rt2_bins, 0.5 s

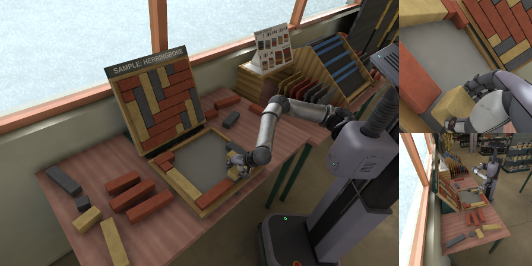R 525 6 889, -3 -3 -100, 72 -70 0, 42, tips 12 12 104, 18 67 105, 4 67 105, -10 67 102. Base. Camera 707 700 1720, -1 -75 -66, -100 -3 6

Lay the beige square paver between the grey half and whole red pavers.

0 127 131 107 128 128 128 168 128 128 128 128 128 128 128 128 128 128 128 128 128 128 128
